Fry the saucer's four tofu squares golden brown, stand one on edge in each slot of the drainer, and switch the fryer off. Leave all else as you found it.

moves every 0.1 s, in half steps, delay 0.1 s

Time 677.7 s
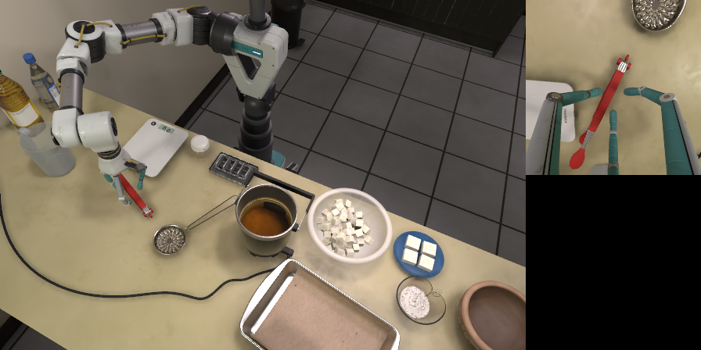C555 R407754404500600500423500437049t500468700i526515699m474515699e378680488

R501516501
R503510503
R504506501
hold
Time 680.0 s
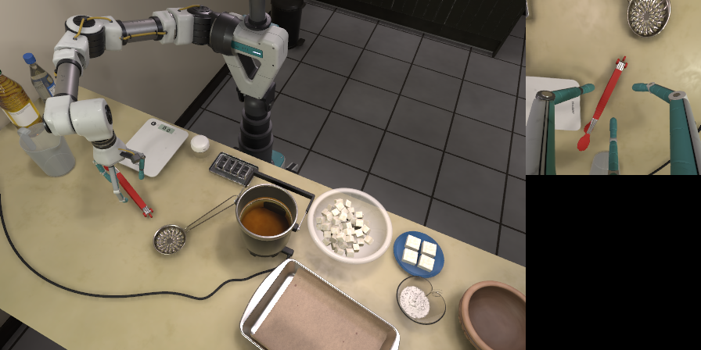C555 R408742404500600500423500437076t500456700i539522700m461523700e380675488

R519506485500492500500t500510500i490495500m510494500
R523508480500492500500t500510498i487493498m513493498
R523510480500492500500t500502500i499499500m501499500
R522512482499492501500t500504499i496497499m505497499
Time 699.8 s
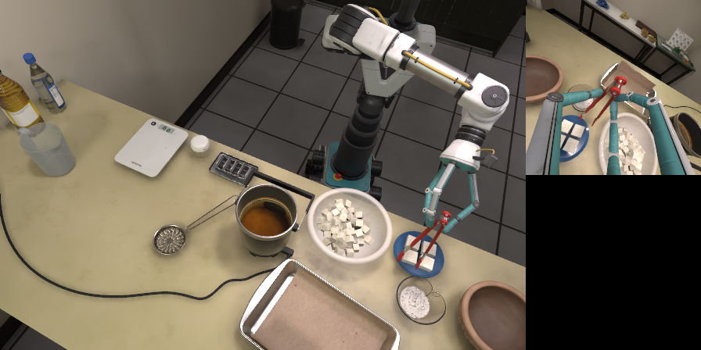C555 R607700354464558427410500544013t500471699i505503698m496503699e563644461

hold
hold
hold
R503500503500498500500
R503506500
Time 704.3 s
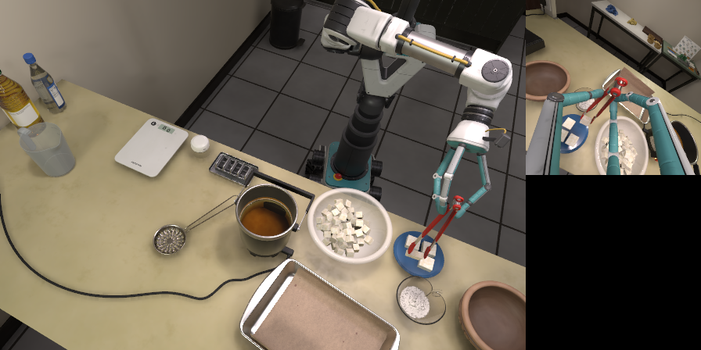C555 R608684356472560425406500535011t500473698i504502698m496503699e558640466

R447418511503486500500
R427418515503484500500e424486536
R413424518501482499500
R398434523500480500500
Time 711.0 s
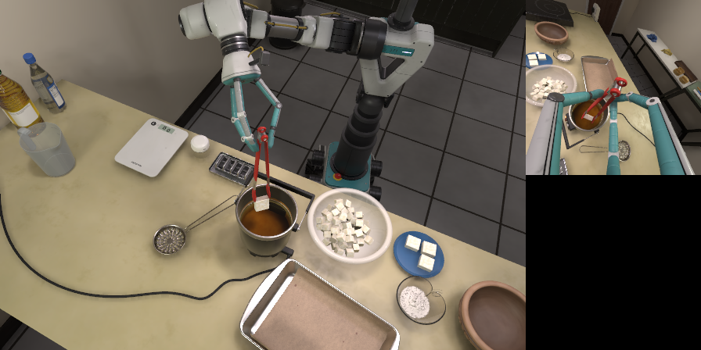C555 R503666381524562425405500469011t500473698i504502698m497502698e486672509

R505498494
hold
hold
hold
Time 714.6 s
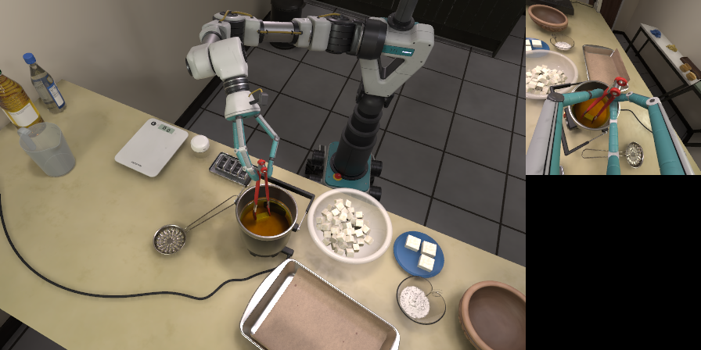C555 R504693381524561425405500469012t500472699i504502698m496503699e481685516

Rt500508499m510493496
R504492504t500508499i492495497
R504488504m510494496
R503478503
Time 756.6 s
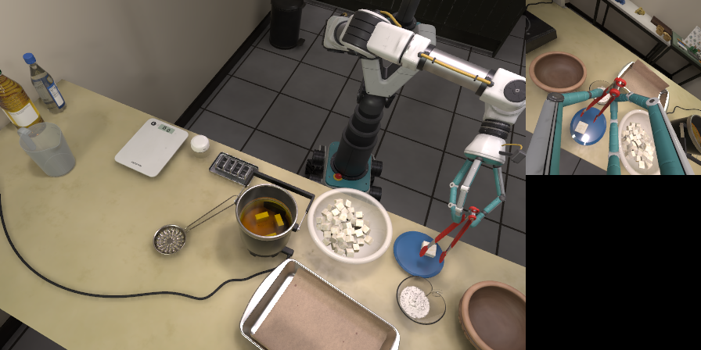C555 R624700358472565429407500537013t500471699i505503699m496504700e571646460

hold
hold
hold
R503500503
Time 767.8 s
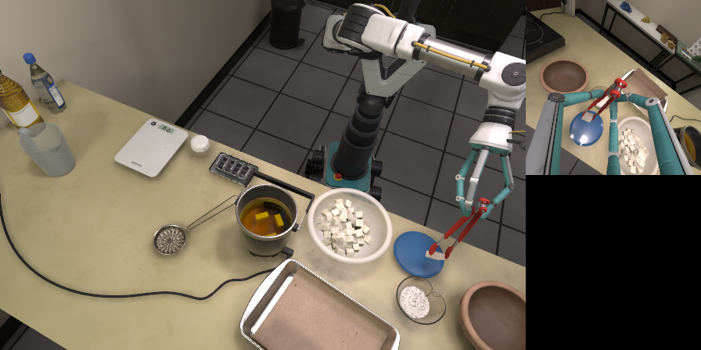C555 R624688356478565427404500529011t500474698i504502698m496503700e568643462

R485442508499516501500
R472426513499522501500
R455418516499526501500
R433418520500528500500
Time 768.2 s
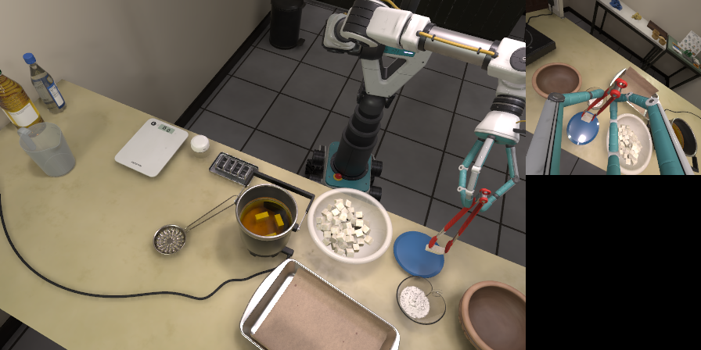C555 R618677358469565430408500540011t500474698i504502698m496503700e572639464

R416424521500530500500
R398436523500530500500
R386448524500530500500t500516496
R378456527500530500500
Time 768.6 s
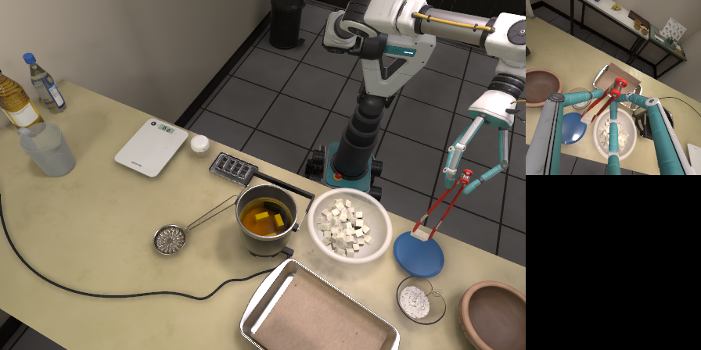C555 R601666362458565437417500556011t500474698i504502698m496503700e568635468

R375458527499530501500
R377460529499530501500e454484523
R377462529499528501500e459484522
R377460529500528500500
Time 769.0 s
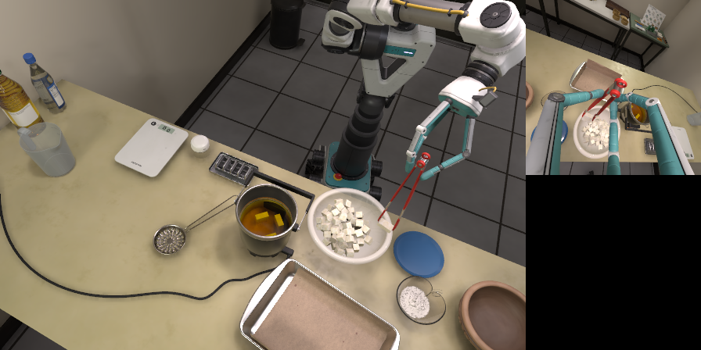C555 R578659367447564445428500569011t500474698i504502698m496503700e559632473

R375462527500530500500
R374466526500530500500
R374470526501530501500
R373476527501530501500
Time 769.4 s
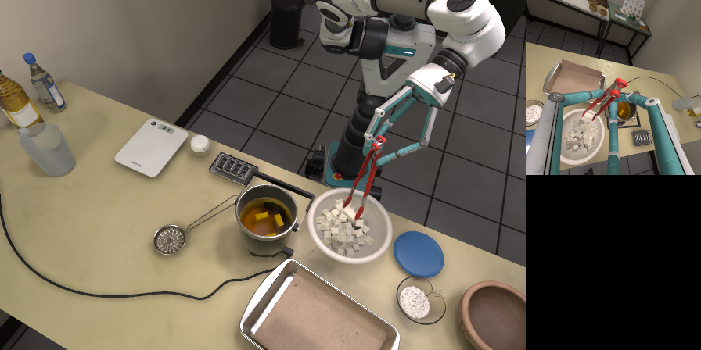C555 R555654372439565455441500581011t500474698i504502698m496503700e552631476

R373482527500530500500
R373488527499530501500
R375494525499530501500
R388506522500528500500
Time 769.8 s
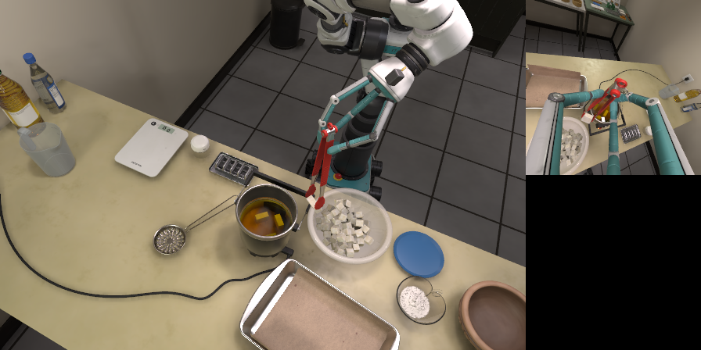C555 R532652376432565467456500590011t500474698i504502698m496503700e545632478

R403518520500524500500
R426532516500518500500
R445540513500514503500
R469544507
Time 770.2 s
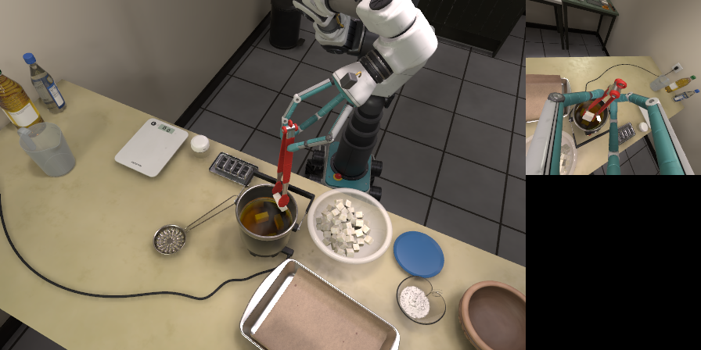C555 R516657380428565476468500595011t500474698i504502698m496503700e539634478

R487542505
R499534504500502500500
R503524503
R503512503
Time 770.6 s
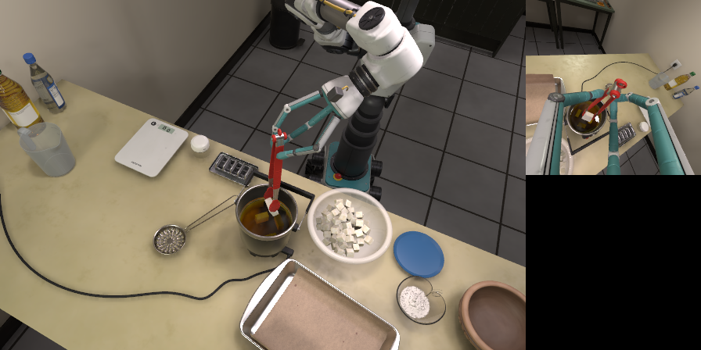C555 R514664380427565477470499595011t500474698i504502698m496503700e535636478

hold
hold
hold
hold
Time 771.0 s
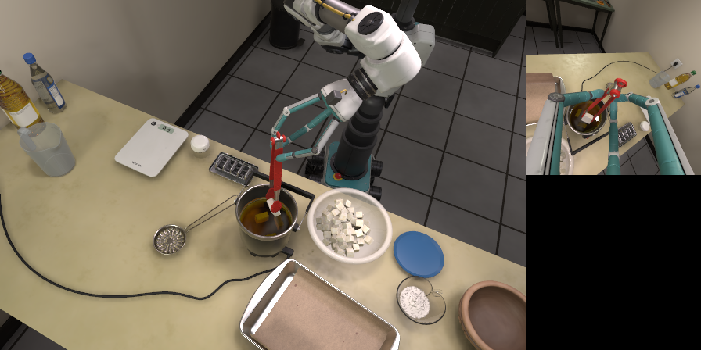C555 R514665380427565477470499595011t500474698i504502698m496503700e535636478

hold
R506496503
hold
hold
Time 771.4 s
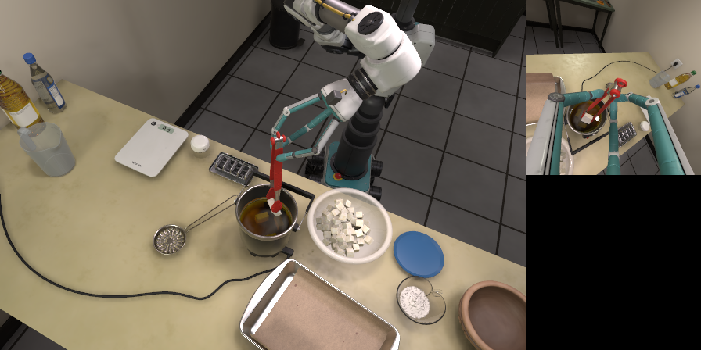C555 R514665380427565477470499595011t500474698i504502698m496503700e535636478

hold
hold
hold
R507496504
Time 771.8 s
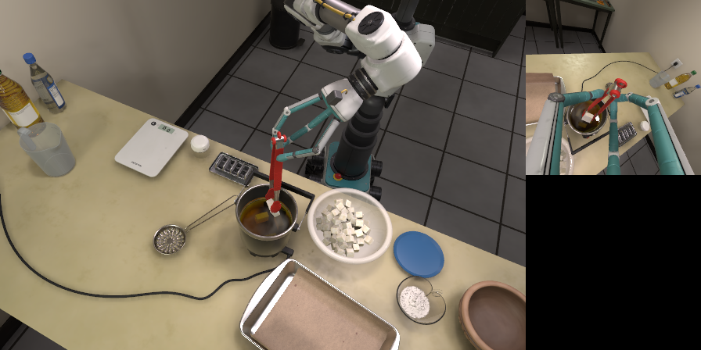C555 R514665380427565477470499595011t500474698i504502698m496503700e535636478

R512496505
R520496508
R526496510
R536496514
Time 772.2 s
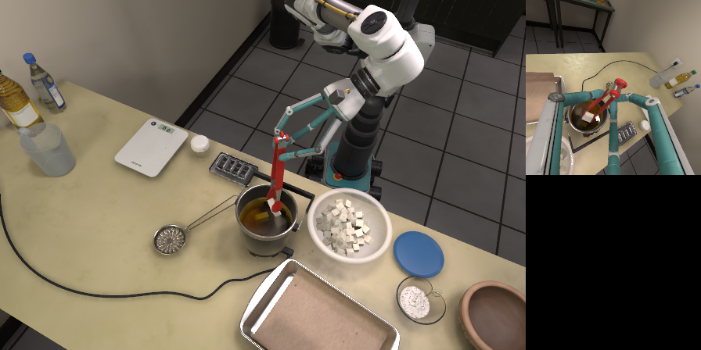C555 R516665381427565477470499595011t500474698i504502698m496503700e536636478

R543498515
R549498517499500499500
R549498517e511490502
R543498515
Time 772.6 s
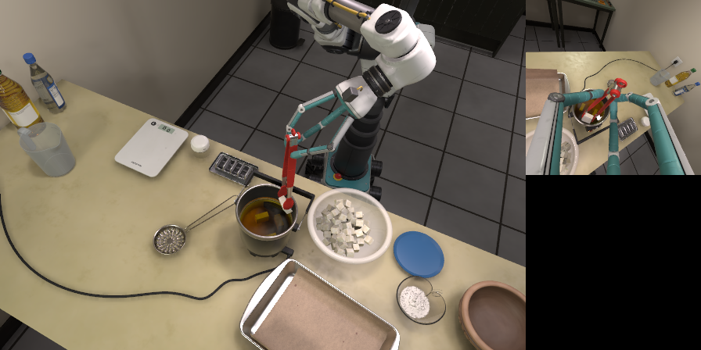C555 R524665383428565477470500595011t500474698i504502698m496503700e537634479

R536496514
R527498511
R520498508
hold
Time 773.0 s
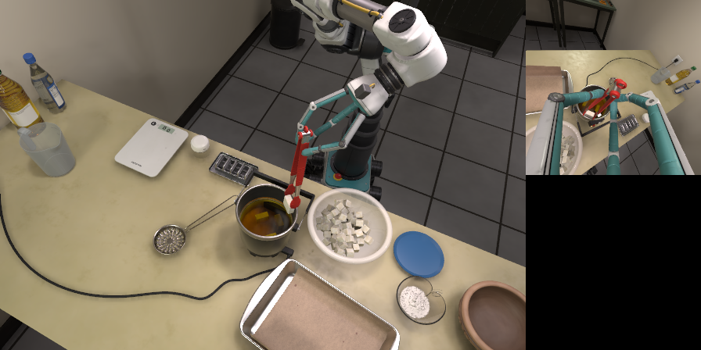C555 R528665385428565477470500595011t500474698i504502698m496503700e539633479

hold
hold
hold
Rt500520494i476486487m526484485
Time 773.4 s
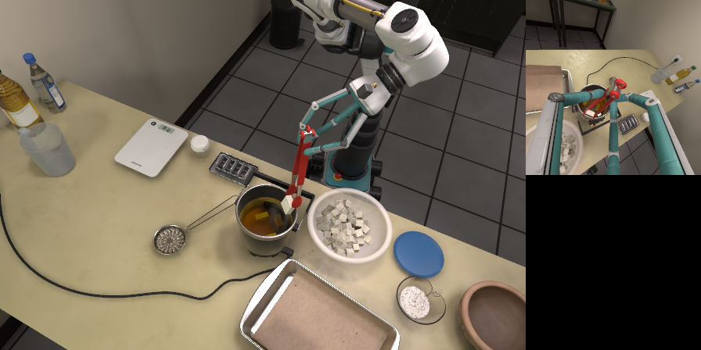C555 R529665385428565477470500595011t500474698i504502698m496503700e539633479

Rt500521494i475485487m527484485
R499496501
R494496500t500521494
R487496496
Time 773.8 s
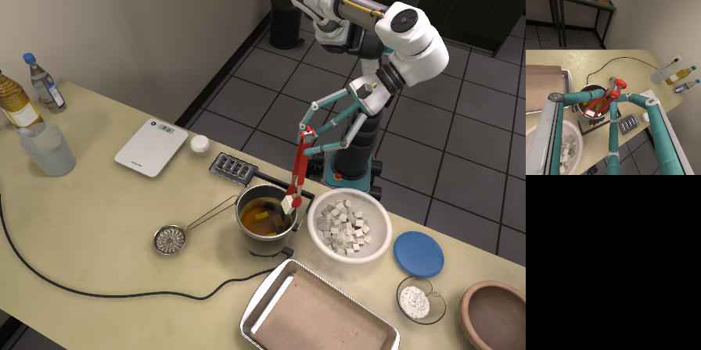C555 R528665385428565477470500595010t500474698i503502698m496503699e539633479

R478498494
R473500491
R467502492
R468502490
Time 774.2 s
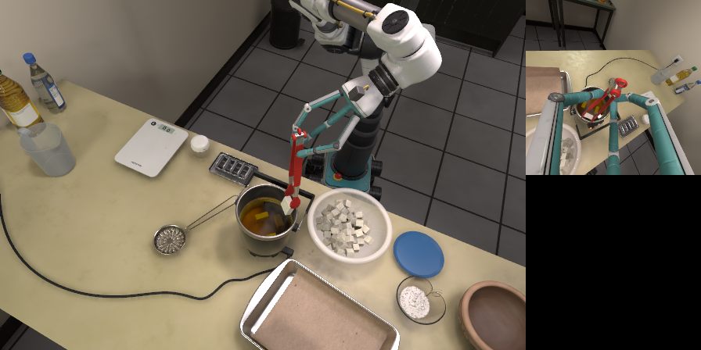C555 R523666383428565477470500595010t500474698i503502698m496503699e537634479

R473502491
R480502492
R487500496
hold
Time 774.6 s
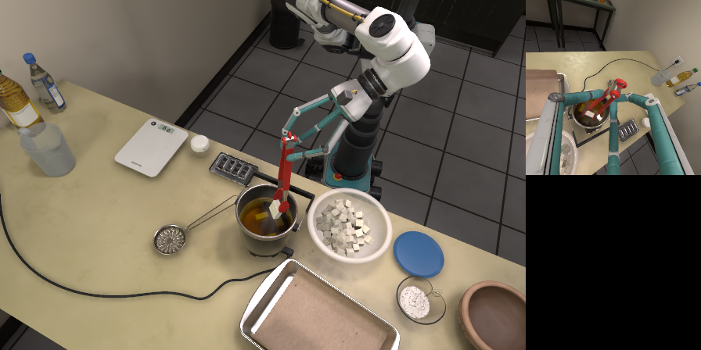C555 R519667381428565477470500595010t500474698i503502698m496503699e536635479

R500498503
hold
hold
hold
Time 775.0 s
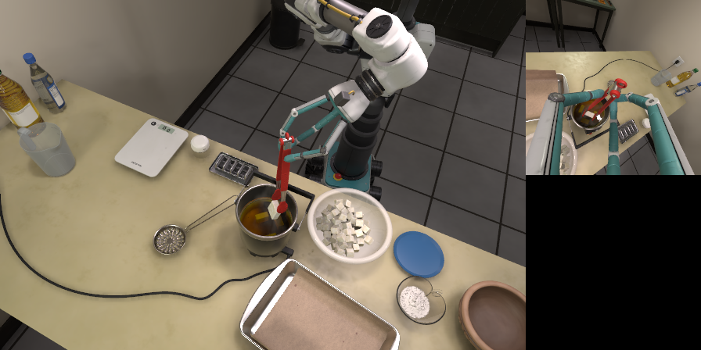C555 R518667381428565477470500595010t500474698i503502698m496503699e535635479

hold
hold
R497498500
R490500496
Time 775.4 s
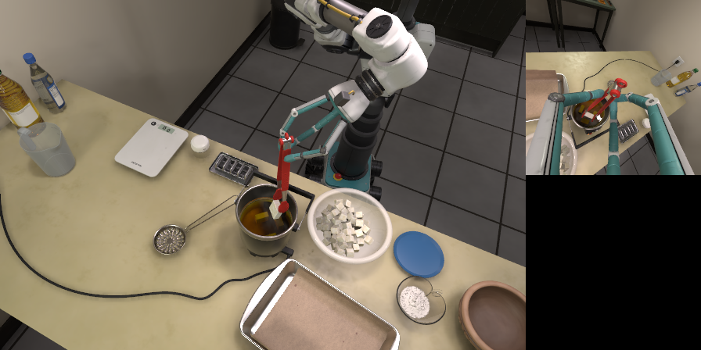C555 R518667381428565477470500595010t500474698i503502698m496503699e535636479

R476504491
R463508488
R454518485
R450528484
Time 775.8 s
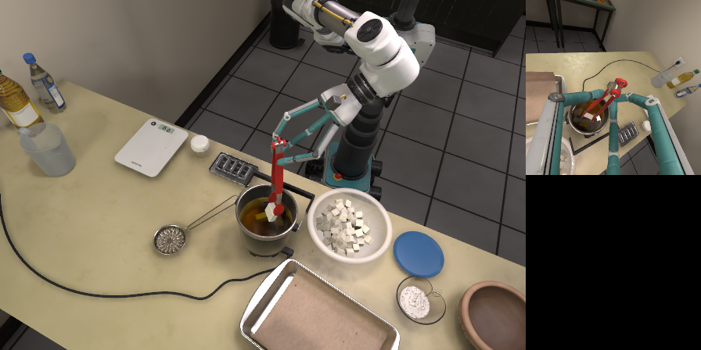C555 R512669379428565477470500595010t500474698i503502698m496503699e533637478

R455542487
R464552489
R478560494
R491564498
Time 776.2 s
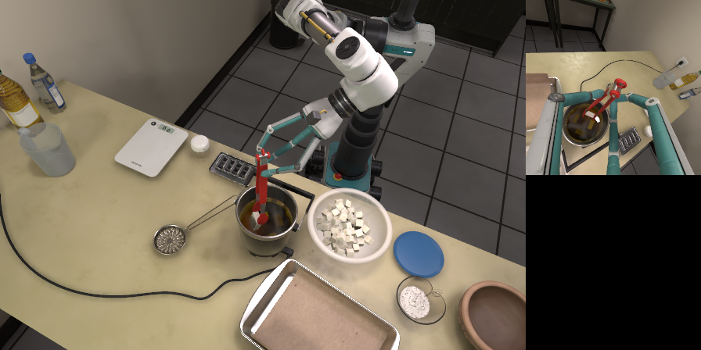C555 R505678376428565477470500595010t500474698i503502698m496503699e528641477

R501562501
R504556501
R503542503
R500532503
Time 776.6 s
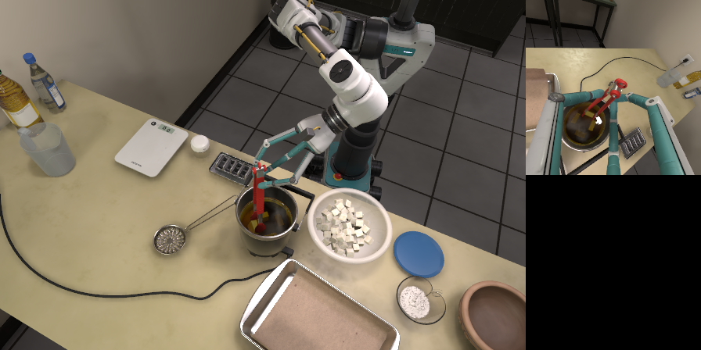C555 R504688376428565477470500595010t500474698i503502698m496503699e525645477

R500522503
R499518501
R496518499i474486486
R494516497m526484485
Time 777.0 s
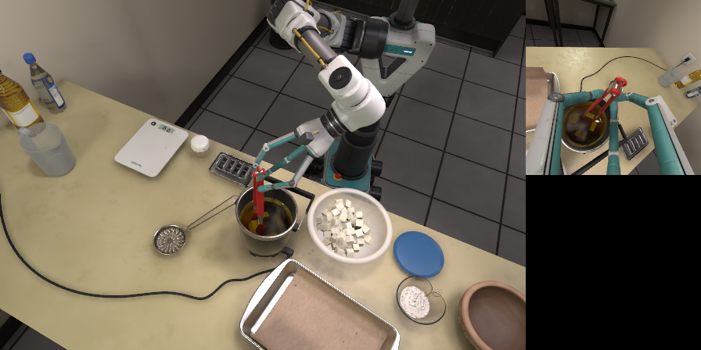C555 R504690376427564476470501595010t500474698i505502698m498503699e524646477

hold
R496510499
hold
R499508501
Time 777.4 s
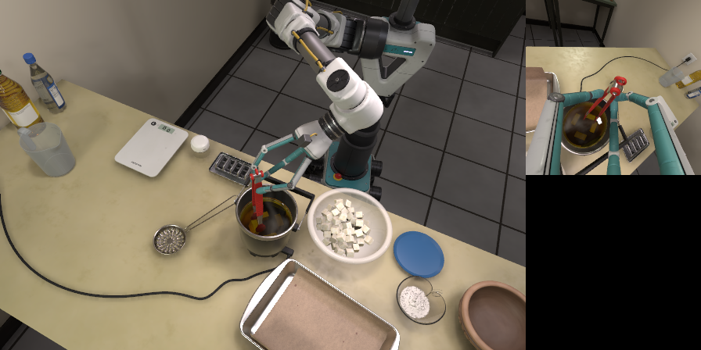C555 R503691375427564476470501595011t500474698i505502698m498503699e524646476

hold
hold
R503498503
R504488501500500500500
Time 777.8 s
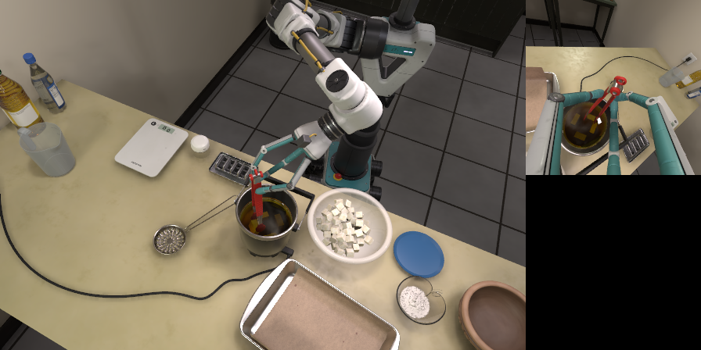C555 R503691376427565476470501595010t500474698i505502698m498503699e524646476

R504480501
R504474501500500500500
R504474504
R504478504
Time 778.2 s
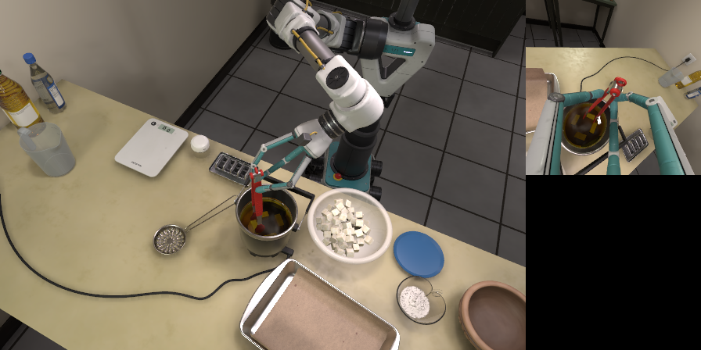C555 R503688375428565476470501595010t500474698i504502698m497503699e525645477

R503486503501500501500
R504492501
hold
hold
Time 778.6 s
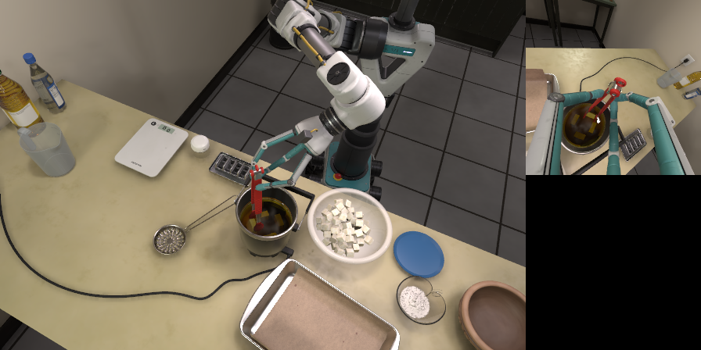C555 R503687375427565477470500595010t500474698i504502698m497503699e525645476

R503496503
hold
hold
hold
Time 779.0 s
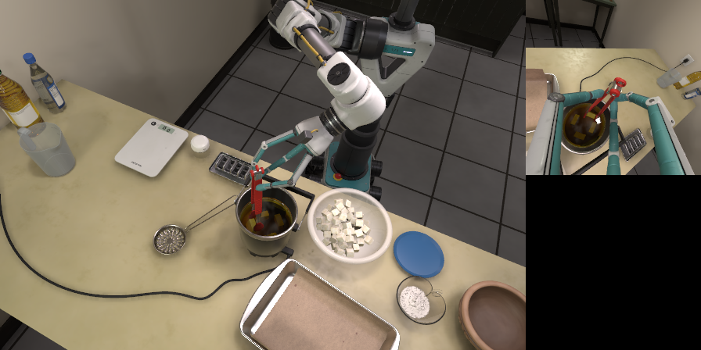C555 R503687375427565477470500595010t500474698i504502698m497503699e525645476

hold
hold
R504496501
R504498498
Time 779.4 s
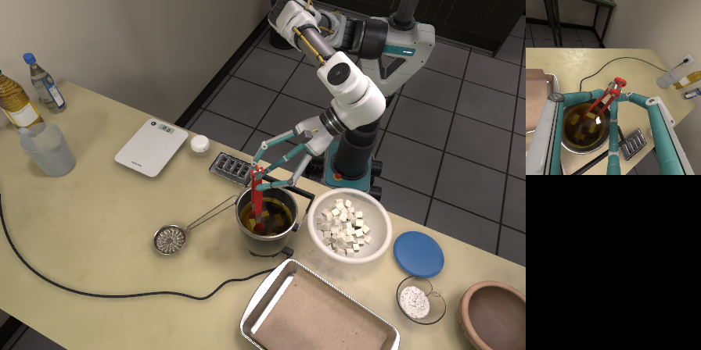C555 R503687375427565477470500595010t500474698i504502698m497503699e525645476

R506498497
R504500496
R505500494
R504504496
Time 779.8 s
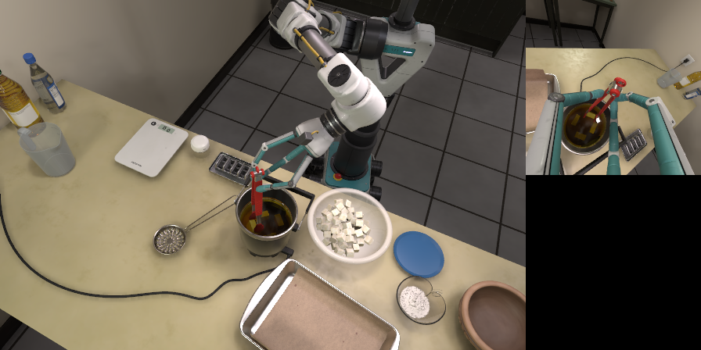C555 R504688374427565477470500595010t500474698i504502698m497503699e526645475

R506506497
R504510498
R503510500
R501512501
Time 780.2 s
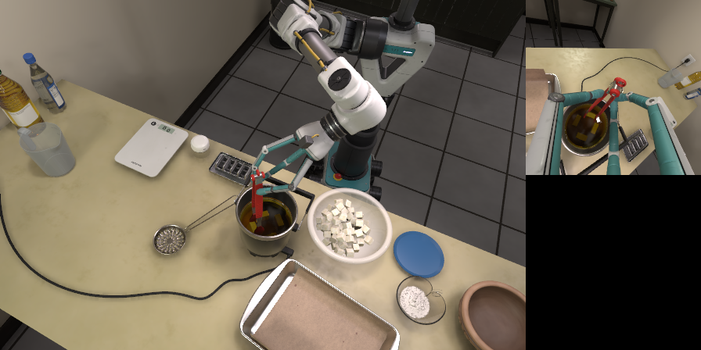C555 R504689373427565477470500595010t500474698i504502698m497503699e526646475

R499510501
R497508500
R497506500
R497504500
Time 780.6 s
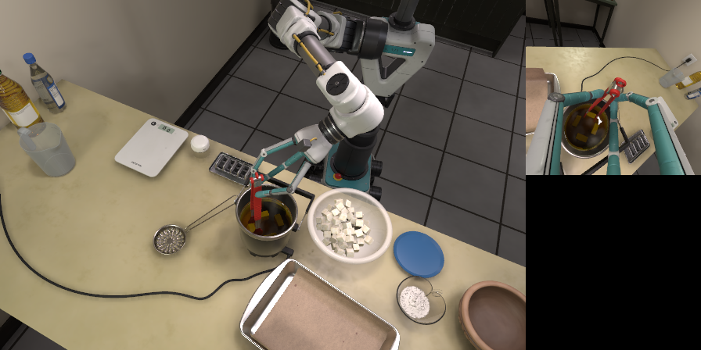C555 R503691373427565477470500595010t500474698i504502698m497503699e525647474

R499502501
R499500501
hold
hold
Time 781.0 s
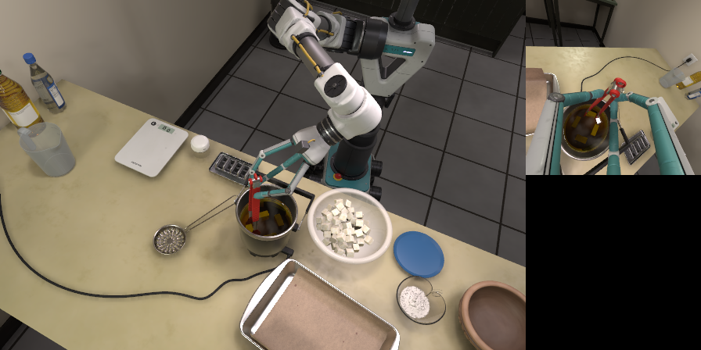C555 R502692373427565477470500595010t500474698i504502698m497503699e525647474

hold
hold
hold
Rt500519495i476487488m524485487
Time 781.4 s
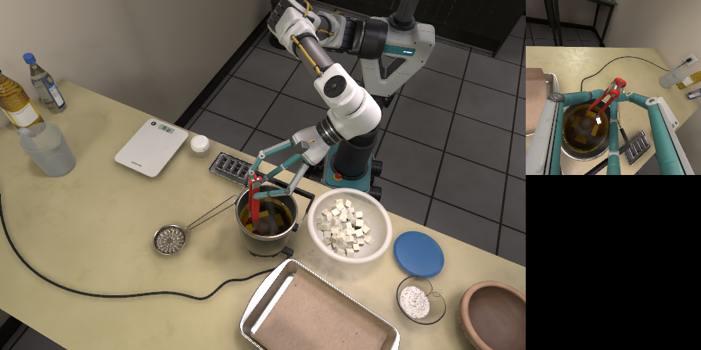C555 R502692373427565477470500595010t500474698i504502698m497503699e525647474

Rt500516496i480489491m520487490
Rt500513497i483491492m517489491
Rt500511497i486492493m515490492
Rt500510498i487493494m514491493
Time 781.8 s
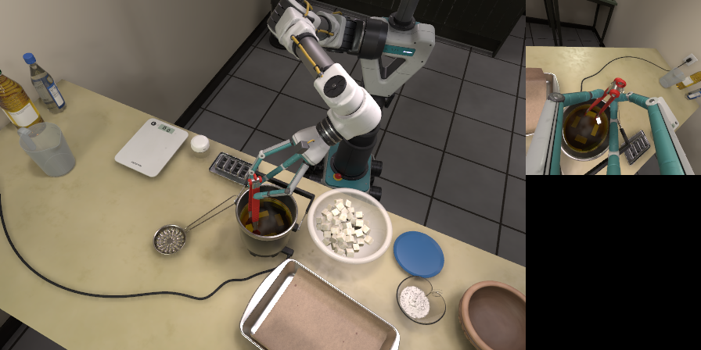C555 R502692373427565477470500595011t500473699i505502698m497503700e525647474

Rt500509498i488494495m513492494
Ri489494495m512492494
Rt500509498i490494496m511492494
R503494503t500508498
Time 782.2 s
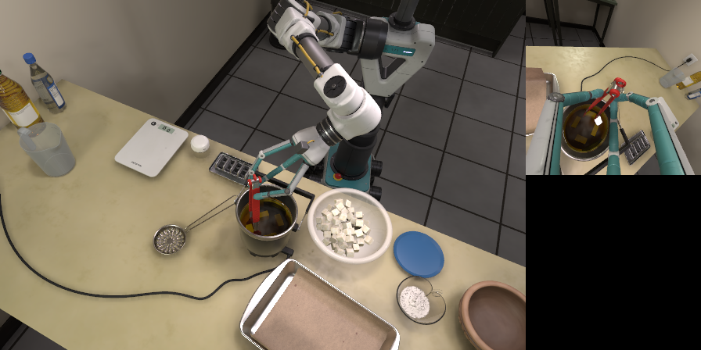C555 R502692373427565477470500595012t500473699i505503699m496503700e525647474

R503490503i490494496m511493495
R503482503i491495496
R503472503
R504456504m510493495
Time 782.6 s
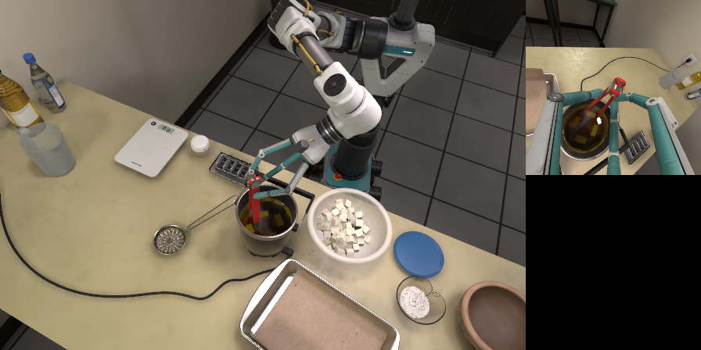C555 R502690373427565477470500595013t500472699i505503699m496504700e525647474

R506440508
R511426515e519474509
R514416523499500501500
R519410533499500504500
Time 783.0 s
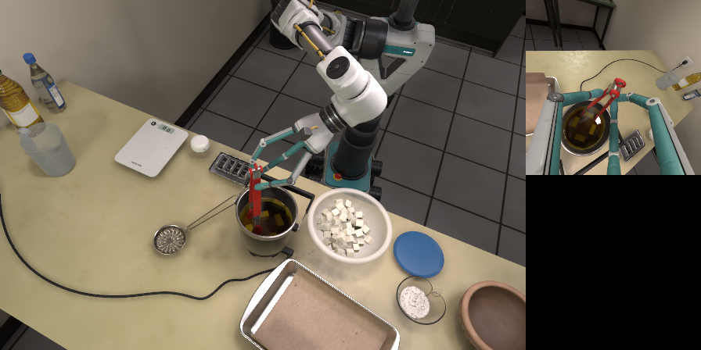C555 R503679375427565477470500595013t500472699i504503699m496504700e528642476

R523412543
R525424544499498504500
R523438543
R519456533499500504500
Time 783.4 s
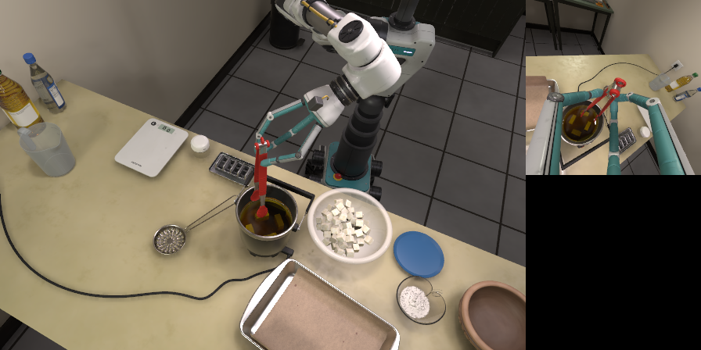C555 R506666381426563476469500595013t500472699i504503699m496504700e529636482

R514470523
R509484514
hold
hold
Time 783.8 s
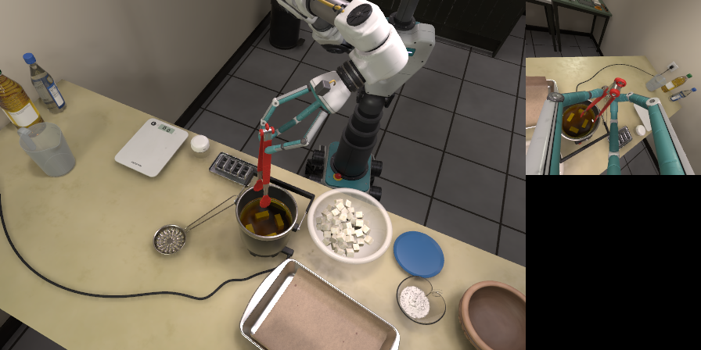C555 R508663384425562476469500595013t500472699i504503699m496504700e530635484

R503496503
hold
hold
hold
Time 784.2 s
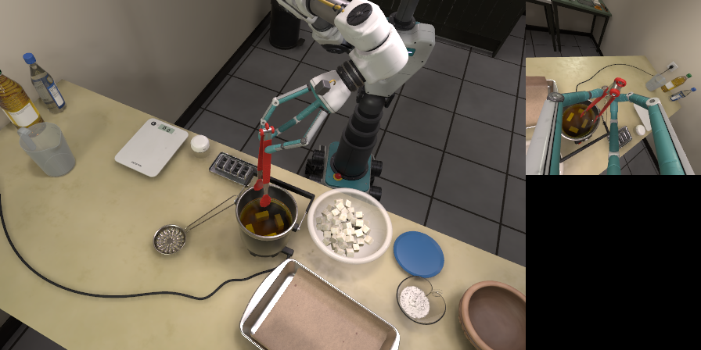C555 R508663384425562476469500595013t500472699i504503699m496504700e530635484

hold
hold
hold
hold
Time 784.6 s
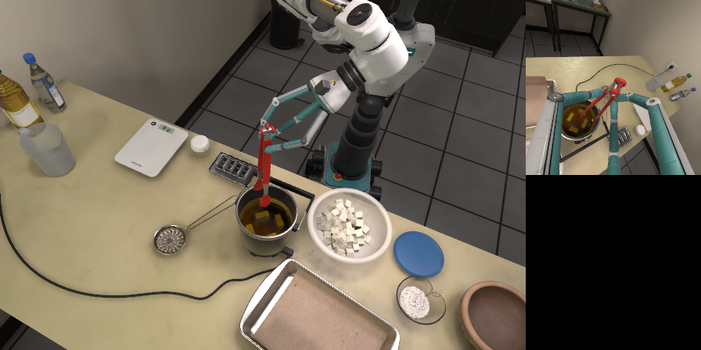C555 R508663384425562476469500595013t500472699i504503699m496504700e530635484

B500501500
R506496503500498500500 B500501499
R510496501 B501502497
R513494501 B503502495
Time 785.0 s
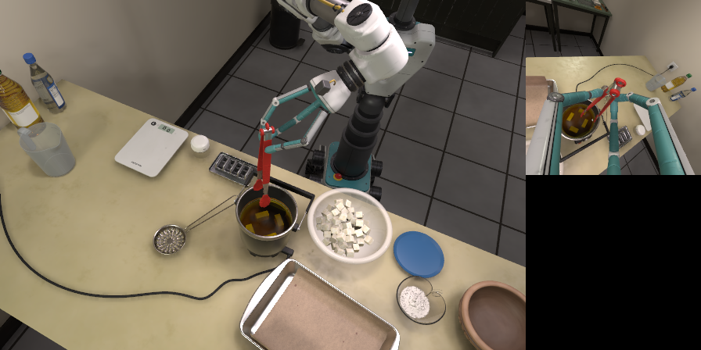C555 R508663384425562476469500595013t500472699i504503699m496504700e530635484

R515496498500496500500 B504503494
R520498496 B505503492
R523498499500494500500 B505504490
R525496499499494501500 B506505488
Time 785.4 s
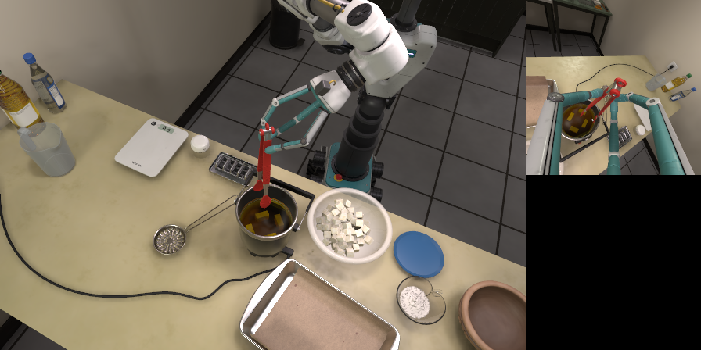C555 R508663384425562476469499595013t500472699i504503699m496504700e530634483

R528496499499494501500 B507505487
R534496496500492500500 B508506486
R535496494500492500500 B509507484
R537496495499492499500 B510507482
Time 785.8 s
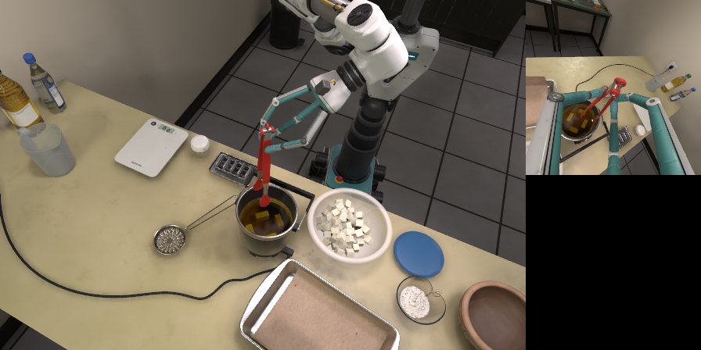C555 R507663384425562476469500595013t500472699i504503699m496504700e531634484

R541496494499490499500 B511507481
R541496494500490500500 B511508481
R544496494500490500500 B511509480
R549496493500490500500 B512509478
